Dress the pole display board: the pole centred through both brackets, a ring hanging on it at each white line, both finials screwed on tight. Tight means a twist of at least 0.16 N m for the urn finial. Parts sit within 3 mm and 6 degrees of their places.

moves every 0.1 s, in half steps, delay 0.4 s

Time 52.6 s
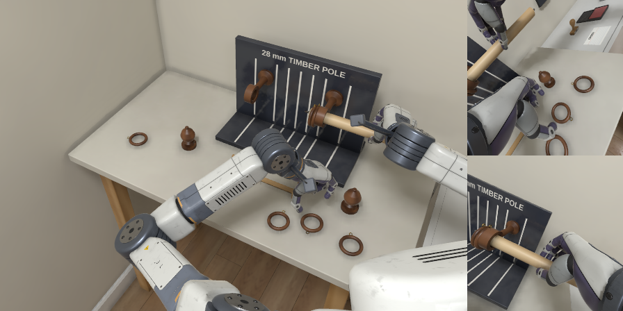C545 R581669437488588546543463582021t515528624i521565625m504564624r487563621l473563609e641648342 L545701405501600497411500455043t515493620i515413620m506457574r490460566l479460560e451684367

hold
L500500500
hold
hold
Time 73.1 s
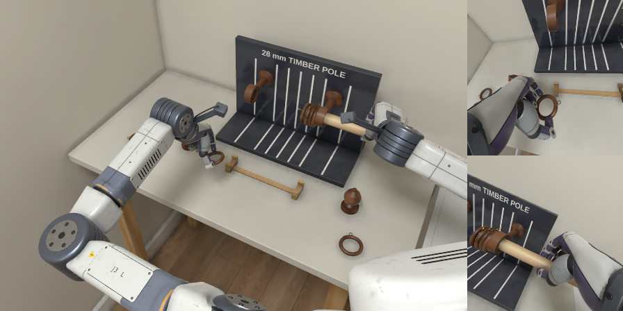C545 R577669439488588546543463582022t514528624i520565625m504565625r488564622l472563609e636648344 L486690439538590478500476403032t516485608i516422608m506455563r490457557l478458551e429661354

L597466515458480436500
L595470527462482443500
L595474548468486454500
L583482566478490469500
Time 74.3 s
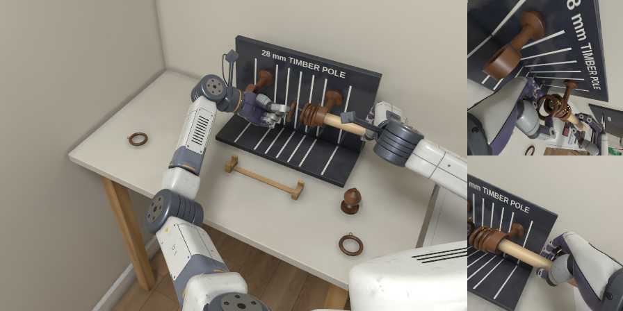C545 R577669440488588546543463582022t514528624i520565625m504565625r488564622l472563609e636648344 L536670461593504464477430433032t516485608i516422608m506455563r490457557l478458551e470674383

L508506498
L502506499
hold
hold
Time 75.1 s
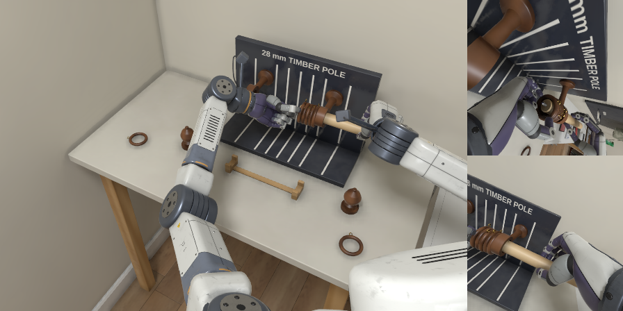C545 R575669441488588546543463582022t514528624i520565625m504565625r488564622l472563609e634648345 L541672459591499459470430436032t516485608i516422608m506455563r490457557l478458551e473675384

L497498502t499502502i499498503
L497498502t500505507i499495507
L491498505t500507510i499492511m500501503r500501502l500501501
L485500506m500501506r500501504l501502505
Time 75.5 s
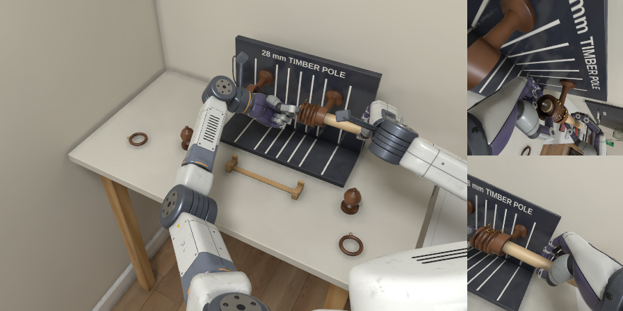C545 R575669441488588546543463582022t514528624i520565625m504565625r488564622l472563609e634648345 L541672460591499459470430435032t516485608i516422608m506455563r490457557l478458551e473675384

L469498501m500502507l500501503
L455498489m500500506r500503504l501503503
L437502453501500502500m500500505r500502504l500502503e426520461
L428506423501498506500t500501500e394528437
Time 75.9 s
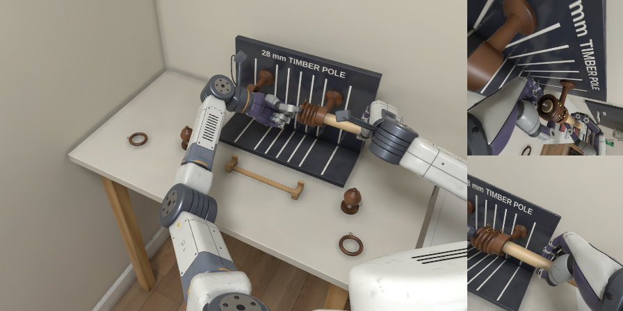C545 R575669441488588546543463582022t514528624i520565625m504565625r488564622l472563609e634648345 L539671460591499459470430436042t515492618i515414619m506456566r490458558l478459553e473674384

L405510441505494518500m500500502
Rt502528490i500488497 L386514481510488531500r500500502l500500502
R497500502 L378518520513484541500
R492500507 L380522535515484544500
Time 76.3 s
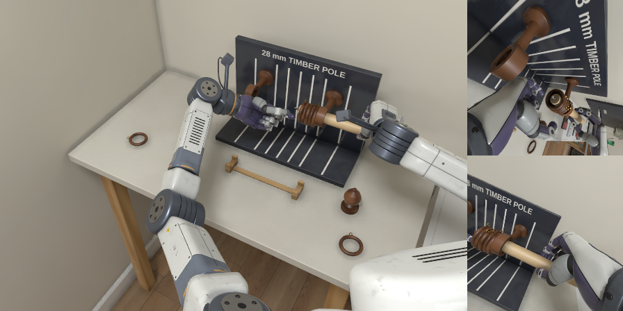C545 R575669441488588546543463582022t514528624i520565625m504565625r488564622l472563609e634648345 L528672453591501460472429435042t515493619i515413620m506456573r490461564l479462557e461677377

R481500511e482490508 L380520539515482544500r500499501l500499501
R474500515t502526490i500489496r500496499 L379520537514482545500
R467500518t502526491 L379520537514482545500
R465498519e462486510 L380520539516482546500
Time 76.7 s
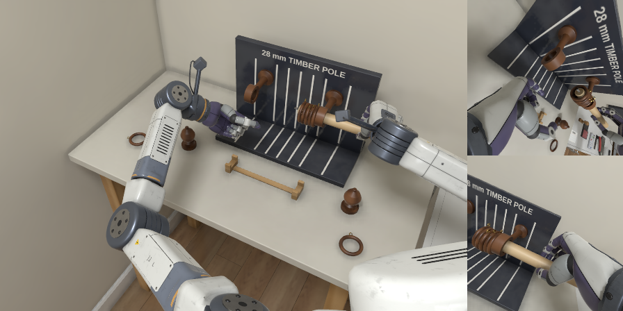C545 R574669441488588546543463582022t514528624i520565625m504565625r488564622l472563609e633648345 L505676454592527470496431427043t515493619i515413620m506456574r490461565l478462559e448672371

R465498519t502528489i500487496r500495498e460474511 L382522538516482546500
R465498519t502530488m500491496e461478508 L383522537516480546500
R467500518t502531488i499486496e459488509 L383520537515480544500e489476497
R469500517 L384524539515480547500e495482498
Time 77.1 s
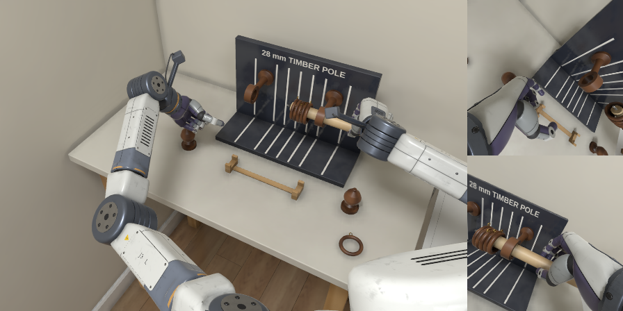C545 R568669444488588546543463583022t515528624i521565625m504565625r488563622l472563609e627646347 L481681462582555485525442422043t515493619i515413620m506456574r490460566l478461560e444665370

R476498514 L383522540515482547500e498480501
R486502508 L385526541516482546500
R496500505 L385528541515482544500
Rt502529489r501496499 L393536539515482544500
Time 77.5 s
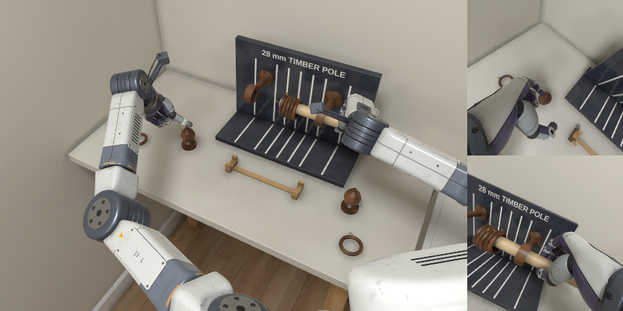C545 R562669448488588546543463582021t515528624i521565625m504564625r487563621l473563609e621643349 L460686469565576499547459422043t515493619i515413620m506456574r490460566l478461560e442662370

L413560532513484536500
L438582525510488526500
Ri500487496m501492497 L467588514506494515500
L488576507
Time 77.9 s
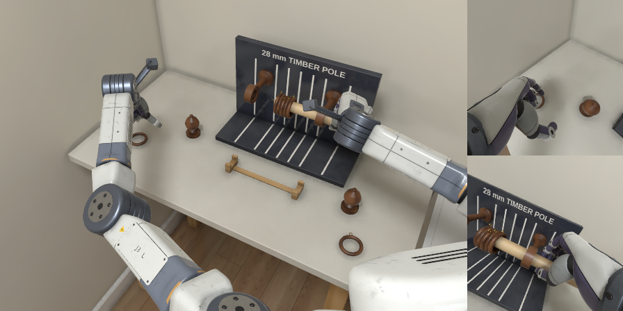C545 R560669449488588546543463582021t515528624i520565625m504564624r487563621l473563609e616643350 L433692479535592516566487426043t515493619i515413620m506456574r490460566l478461560e443659372

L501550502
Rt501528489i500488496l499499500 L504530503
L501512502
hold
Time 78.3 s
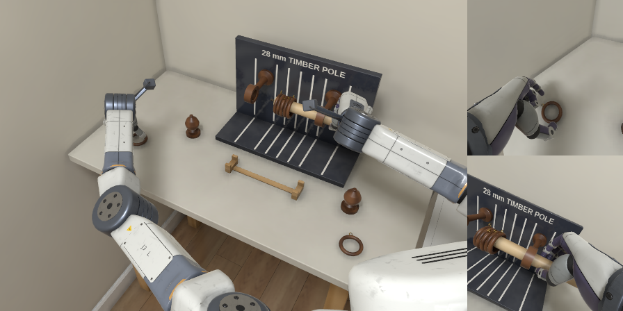C545 R560669449488588546543463582022t515528624i521565625m504564625r488563622l473563609e616643350 L424706482523595521571499429043t515493619i515413620m506456574r490460566l478461560e445663372

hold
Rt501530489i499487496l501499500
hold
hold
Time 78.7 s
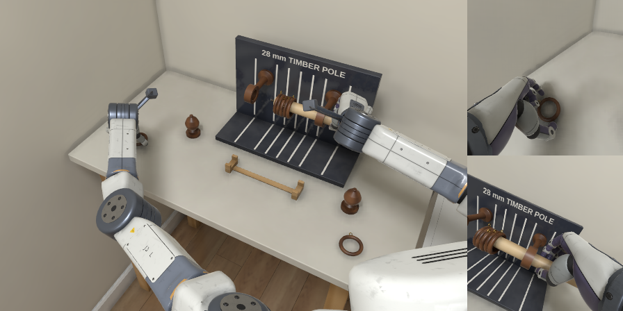C545 R560669449488588546543463582022t515528624i521565625m504564625r488563622l472563609e616643350 L424711482523595522571499430043t515493619i515413620m506456574r490460566l478461560e447666373

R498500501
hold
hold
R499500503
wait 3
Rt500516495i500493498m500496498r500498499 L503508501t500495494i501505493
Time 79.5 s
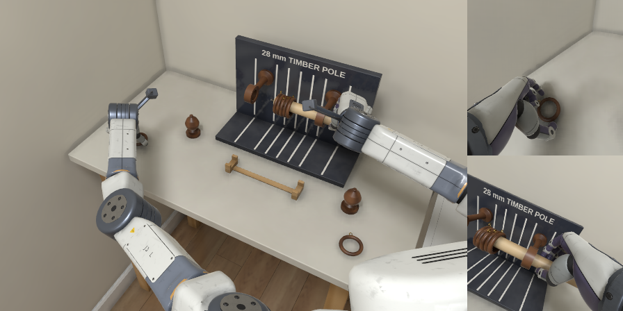C545 R559669449488588546543463582022t515528624i521565625m504564625r488563622l473563609e616643350 L424711482523595522571499430043t515493619i515413620m506456574r490460566l478461560e447666373

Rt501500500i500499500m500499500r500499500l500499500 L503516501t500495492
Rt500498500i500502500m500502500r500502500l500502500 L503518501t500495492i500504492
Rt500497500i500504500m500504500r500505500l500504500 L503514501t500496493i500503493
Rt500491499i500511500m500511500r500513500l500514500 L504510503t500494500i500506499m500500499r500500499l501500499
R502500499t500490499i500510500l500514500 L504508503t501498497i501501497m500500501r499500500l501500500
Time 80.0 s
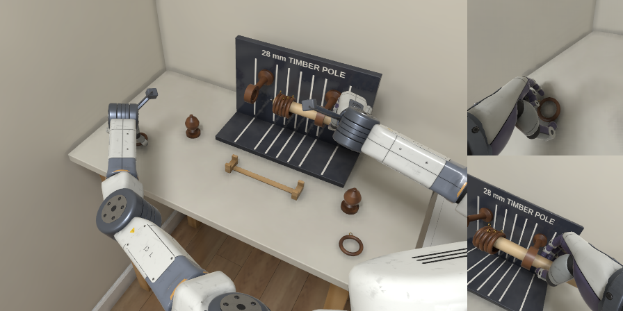C545 R559669449488588546543463582022t515528624i521565625m504565625r488563622l473563609e616643350 L424712482523595522571499430041t515492618i515415618m506456574r490460566l478461560e447666373

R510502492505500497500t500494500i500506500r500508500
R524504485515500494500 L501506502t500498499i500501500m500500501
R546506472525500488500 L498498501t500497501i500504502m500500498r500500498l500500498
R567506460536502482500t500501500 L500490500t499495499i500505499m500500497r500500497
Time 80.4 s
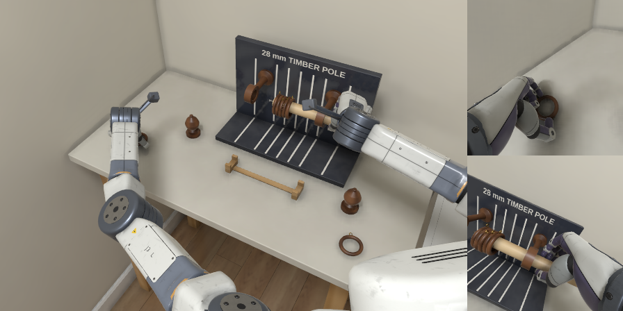C545 R559669449488588546543463582037t515520624i521573625m504572625r488572622l473572610e616643350 L424715482523595522571499430031t515485610i515422610m506456574r490460566l479461559e448667373

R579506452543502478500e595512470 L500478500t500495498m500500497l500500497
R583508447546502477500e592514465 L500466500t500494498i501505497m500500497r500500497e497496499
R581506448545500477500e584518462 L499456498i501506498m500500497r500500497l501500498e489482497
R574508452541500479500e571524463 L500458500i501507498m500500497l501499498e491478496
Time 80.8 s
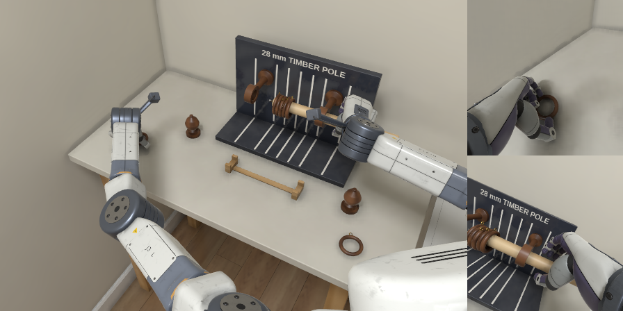C545 R564669447492584554541453578044t515516624i521576625m504576625r488577622l473578609e623645348 L425715483523595522571499429031t516485609i516421609m506456574r490460566l479461559e448667373

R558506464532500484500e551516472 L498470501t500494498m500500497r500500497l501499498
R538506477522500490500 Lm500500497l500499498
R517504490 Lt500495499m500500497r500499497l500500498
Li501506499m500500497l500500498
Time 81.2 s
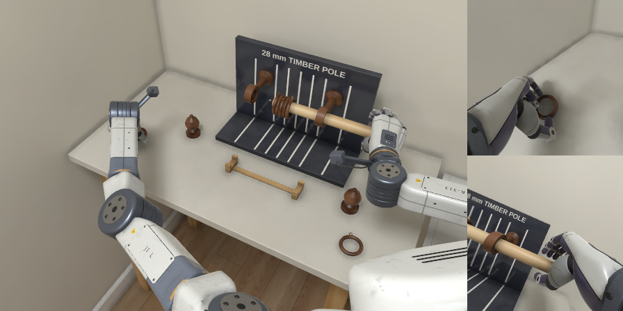C545 R580669437504564577532427560044t515517624i521576625m504576625r488577622l473578609e641648342 L425709483523595522571499429031t516485608i516420608m506456570r490460562l479461556e447665373

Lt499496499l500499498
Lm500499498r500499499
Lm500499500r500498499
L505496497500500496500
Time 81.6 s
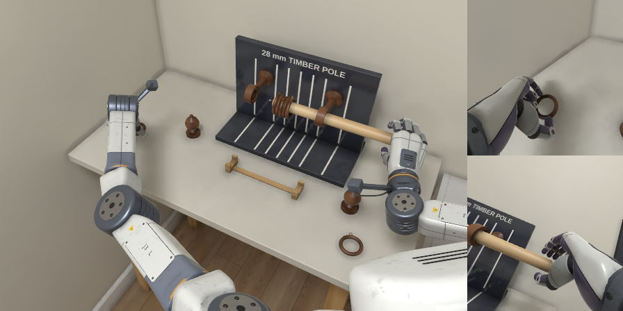C545 R589670432508550586526415546044t515517624i521576625m504576625r488577622l473578609e649650337 L425705483523595522571499429031t516484608i516420608m506456566r490460559l479460553e446663373

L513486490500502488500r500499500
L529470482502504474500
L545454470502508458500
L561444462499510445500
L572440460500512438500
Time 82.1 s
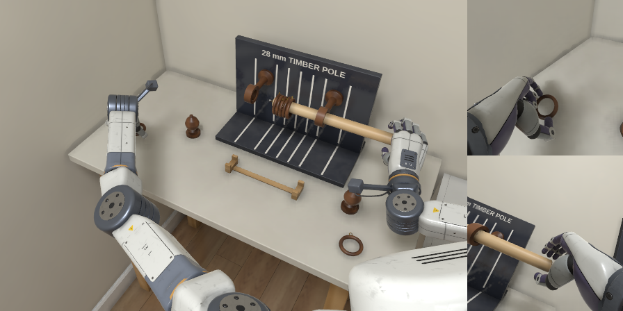C545 R589670432509550586526415547044t515517624i521576625m504576625r488577622l473578609e649650337 L425705482525595522571498429032t516485608i516420608m506455564r490457557l478459552e445663372

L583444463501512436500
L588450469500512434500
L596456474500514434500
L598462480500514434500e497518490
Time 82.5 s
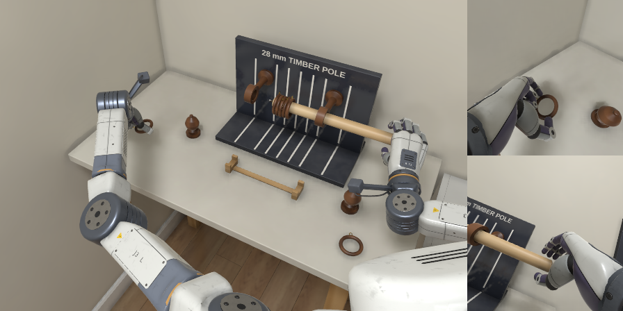C545 R589670432509550586526415547044t515517624i521576625m504576625r488577622l473578609e649650337 L436696476551583520564478426032t515485608i516420608m506455564r490457557l478459552e438663366

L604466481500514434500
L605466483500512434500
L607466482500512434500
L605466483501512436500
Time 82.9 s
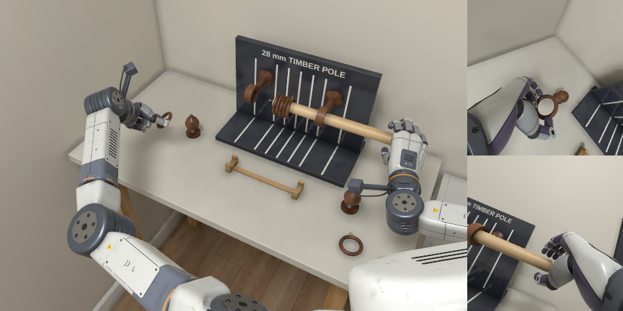C545 R589670432509550586526415547044t515517624i521576625m504576625r488577622l473578609e649650337 L455685470583554515543455422032t515484608i516420608m506455564r490457557l478459552e436666362

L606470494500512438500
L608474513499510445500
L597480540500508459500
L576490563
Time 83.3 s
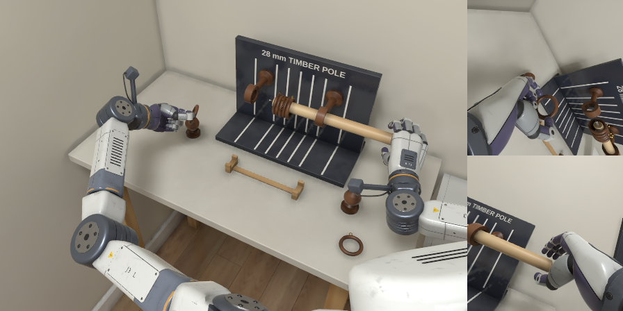C545 R589670432509550586526415547044t515517624i521576625m504576625r488577622l473578609e649650337 L476676466599512507513442420032t515484608i516420608m506455564r490457557l478459552e437674361

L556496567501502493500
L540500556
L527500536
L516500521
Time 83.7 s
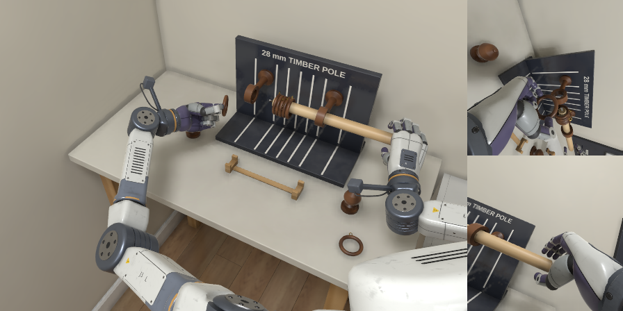C545 R589670432509550586526415547044t515517624i521576625m504576625r488577622l473578609e649650337 L494670468598481501489441420032t515484608i516420608m506455564r490457557l478459552e446681366

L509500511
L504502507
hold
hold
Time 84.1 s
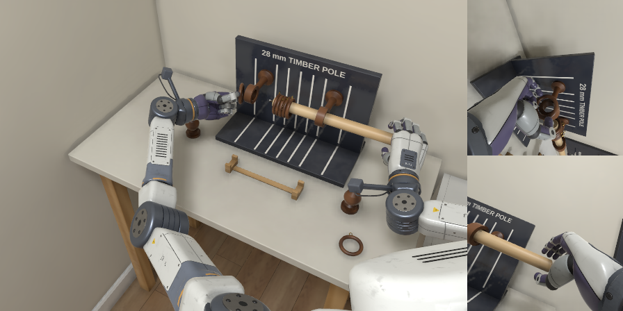C545 R589670432509550586526415547044t515517624i521576625m504576625r488577622l473578609e649650337 L503670479598478500487442420032t515484608i516420608m506455564r490457557l478459552e461678377

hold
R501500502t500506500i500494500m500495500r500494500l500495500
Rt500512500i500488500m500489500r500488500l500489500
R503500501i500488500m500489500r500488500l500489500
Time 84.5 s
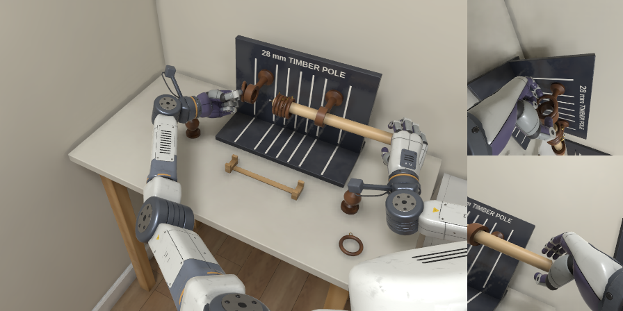C545 R589670432509550586526415547044t515517624i521576625m504576625r488577622l473578609e649650337 L504670481598478500487442420032t515484608i516420608m506455564r490457557l478459552e462677378

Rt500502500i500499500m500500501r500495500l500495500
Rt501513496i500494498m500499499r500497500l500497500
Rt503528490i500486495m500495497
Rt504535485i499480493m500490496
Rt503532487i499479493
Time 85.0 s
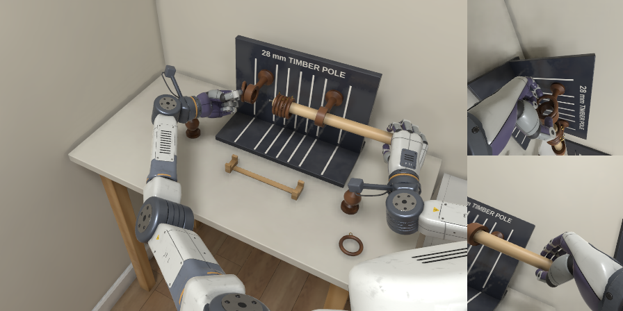C545 R589670432509550586526415547025t515526624i521567626m504567625r488567622l473569609e649650337 L504670481598478500487442420032t515484608i516420608m506455564r490457557l478459552e461677378

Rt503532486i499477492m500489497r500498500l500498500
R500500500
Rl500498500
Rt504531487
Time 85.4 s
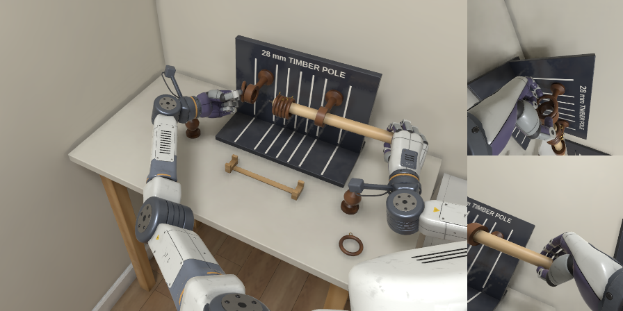C545 R589670432509550586526415547021t515531623i521567625m504567624r488564622l473566609e649650337 L504670481598478500487442420032t515484608i516420608m506455564r490457557l478459552e461677378

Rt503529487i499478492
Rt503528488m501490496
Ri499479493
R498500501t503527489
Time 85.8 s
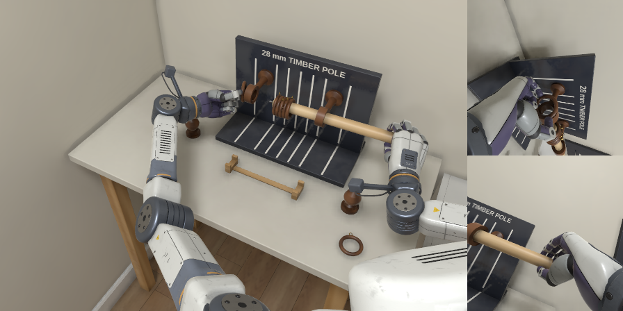C545 R589670432509550586526415547021t515531623i521567625m504567625r488562622l473564609e649650337 L504670481598478500487442420032t515484608i516420608m506455564r490457557l478459552e461677378

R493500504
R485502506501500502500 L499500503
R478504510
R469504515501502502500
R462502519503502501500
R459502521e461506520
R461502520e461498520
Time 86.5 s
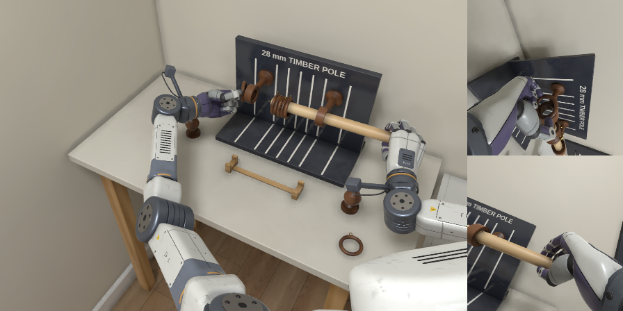C545 R587670433508550586527415546021t515531623i521567625m504567625r488562622l473564609e647651338 L504670481598478500487442420032t515484608i516420608m506455564r490457557l478459552e462677378

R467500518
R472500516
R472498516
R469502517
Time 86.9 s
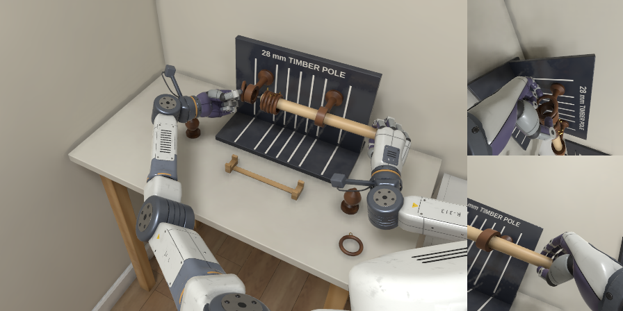C545 R580670437509549587528415545021t515531623i521567625m504567625r488562622l473564609e641653341 L504670481598478500487442420032t515484608i516420608m506455564r490457557l478459552e462677378

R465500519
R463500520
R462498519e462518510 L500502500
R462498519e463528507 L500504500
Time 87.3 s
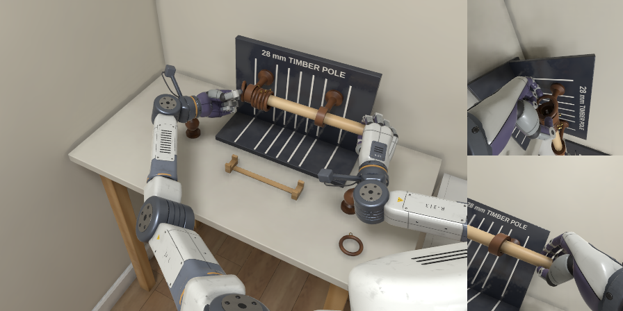C545 R574670441509549587528415545021t515531623i521567625m504567625r488562622l473564609e633654345 L504670481598478500487442420032t515484608i516420608m506455564r490457557l478459552e462677378

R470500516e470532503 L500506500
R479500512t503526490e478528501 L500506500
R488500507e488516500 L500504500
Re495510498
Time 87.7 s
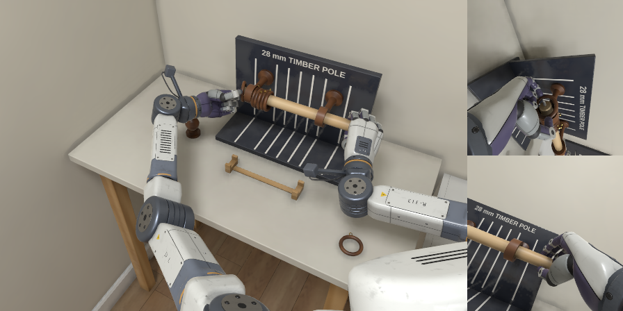C545 R567670444509549587528415545021t515531623i521567625m504567625r488562622l473564609e627655347 L504670481598478500487442420032t515484608i516420608m506455564r490457557l478459552e462677378

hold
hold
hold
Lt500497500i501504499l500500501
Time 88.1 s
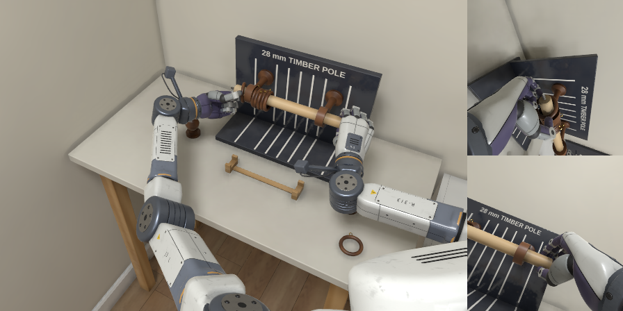C545 R564670447509549587527415545021t515530623i521567625m504567625r488562622l473564609e622661347 L504671481598478500487442420032t515484608i516420608m506455564r490457557l478459552e462677378

L499500498t500499500i500502500l500500501
L496502497t500501502i500499502l500500499
L493502499t499503504i499496505l500500499
L487502498t499506508i499494508
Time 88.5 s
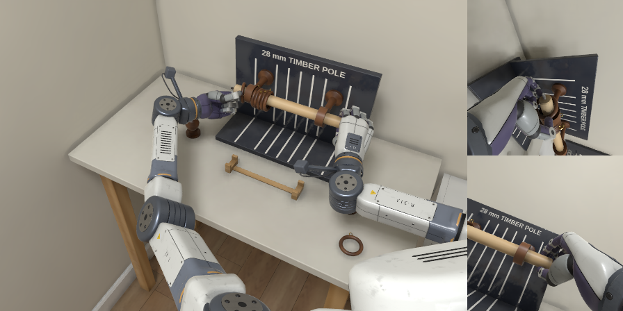C545 R564670447509549587527415545021t515530623i521567625m504567625r488562622l473564609e622661347 L504671481598478500487442420032t515485608i516420608m506455564r490457557l478459552e462677378

L482502496t500506508i500494509m500501504r500500502l501502502
L468504492t500504506m500500506r500503504l501502505
L455506489i500499503m500500506r500503504l500500504
R502500499 L436500483501500502500m500500505r500501503l500500503
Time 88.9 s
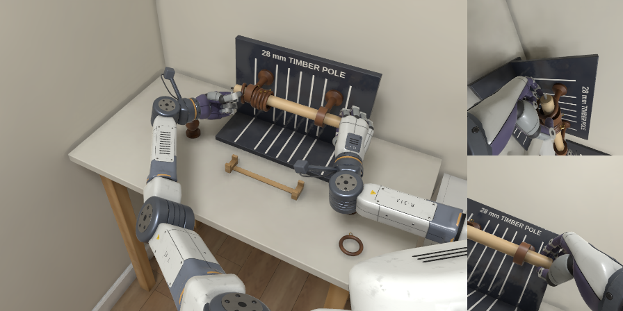C545 R564670447509549587528415545021t515530623i521567625m504567625r488562622l473564609e622661347 L503671481598478500487442420037t515488612i515416614m506455564r490457557l478459551e462677378

R505500497e507512496 L428492478504502507500t501501501m500501504r500500502
R509498495e510520494 L440480474515506519500t500501501r500500502l500500502
R512500493e512520493 L463476470527510536500r500500502
R512498493e511508496 L481474469532512546500t500501500r500500502l500500502
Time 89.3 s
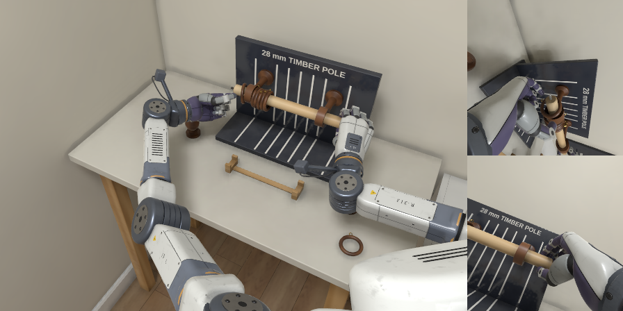C545 R564670447509549587527415545021t515530623i521567625m504567625r488562622l473564609e622661347 L495672479598478500487442419042t515492619i515413620m506456571r490460561l478460556e458676377

R509500495e508502498 L487476468534514550500r500500502
Re503504498 L492476470536514549500r500500502l501500501
R500500500 L497476474536514549500l501501501
R497500502 L504478479536514549500e471476484
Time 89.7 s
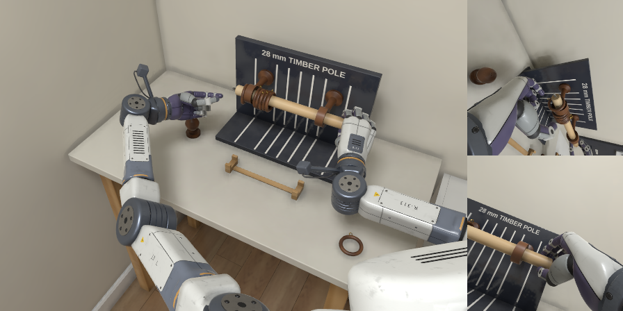C545 R565670446509549587527415545021t515530623i521567625m504567625r488562622l473564609e623664346 L486669474600495494492451413043t515493620i515413620m506457574r490460564l478460558e453673375

R491500505 L511478483536514549500
R481498511 L518478488534514550500
R473498513 L523478492533514548500
R469500515 L530480497535514547500
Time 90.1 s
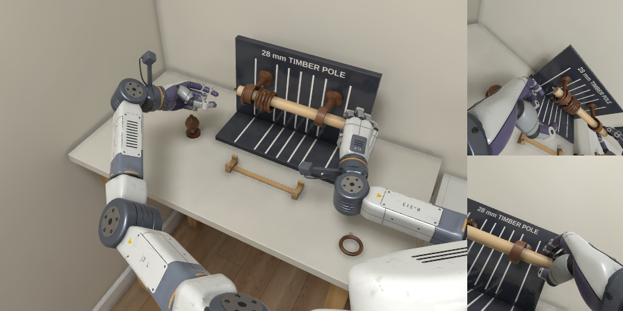C545 R566670445509549587528415545021t515530623i521567625m504567625r488562622l473564609e624665346 L485666468593535488497475403043t515493619i515413620m506457574r490460566l479461559e445668371

R472502516 L535482501535514547500
R477500513 L540480503536514549500
R486498508e482492505 L543482504536514549500
R493498504 L545482503536514549500
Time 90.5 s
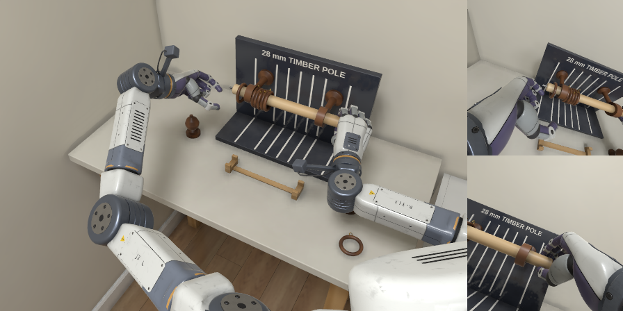C545 R561670448509549587527415545021t515530623i521567625m504567625r488562622l473564609e619665347 L488663466575565492492497400043t515493619i515413620m506457574r490460566l479461559e443664370

L544482501536512549500
R502502499 L542484502536512549500
R507500496 L542486502533514548500
R514500492 L542488502532514546500
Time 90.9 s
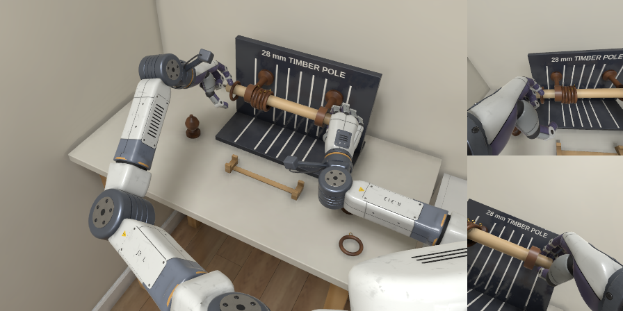C545 R558670450509549587527415545021t515530623i521567625m504567625r488562622l473564609e615664348 L495660467549587505480517404043t515493619i515413620m506457574r490460566l479461559e444662372

R517500490 L539488501530512543500
R516500491 L530492500525508532500
R510500494 L518494499516506521500
L507498501508504510500
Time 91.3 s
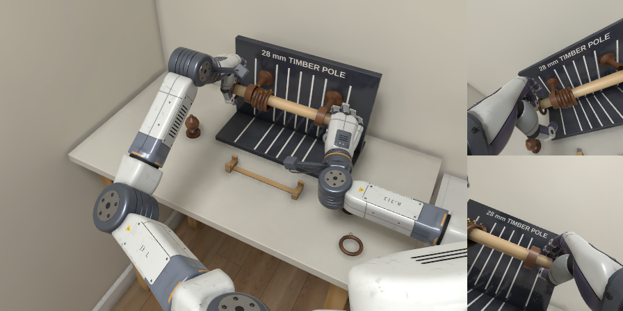C545 R559670449509549587527415545021t515530623i521567625m504567625r488562622l473564609e615664348 L502658468524595522465529411043t515493619i515413620m506457574r490460566l479461559e446661373

hold
hold
hold
Li500499501
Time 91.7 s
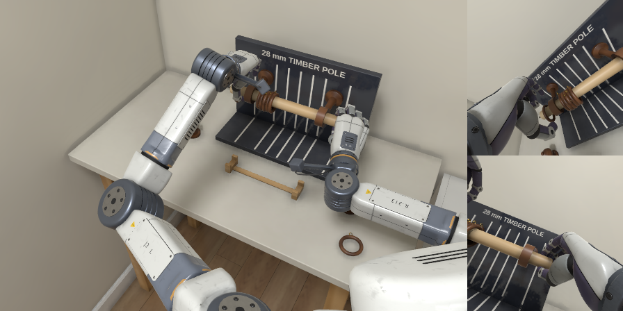C545 R561670448509549587527415545021t515530623i521567625m504567625r488562622l473564609e619665347 L506656468506593536454534418043t515493619i515413620m506457574r490460566l479461559e448661375

Lt500504502i500495503
Lt500511505i500490505
Lt496515504i500488504
Lt498513501i500491501
Lt502508499i501493499
Lt503504499
hold
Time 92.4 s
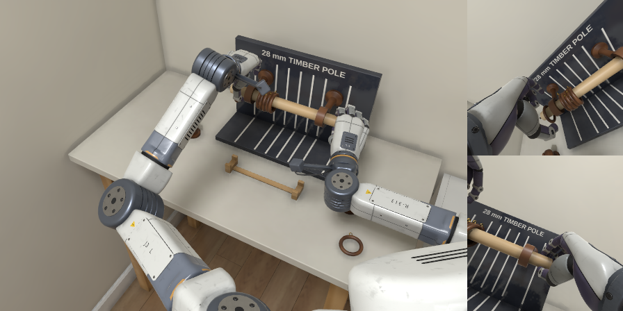C545 R561670448509549587527415545021t515530623i521567625m504567625r488562622l473564609e619665347 L506656468506593536454535418056t515501623i515404624m506457574r490460566l479461559e448661375

Lt500501500
Rt501513496i500490497m500495498
Rt501500500i500499500m500499500
Rt500498500i500502500m500502500r500502500l500502500
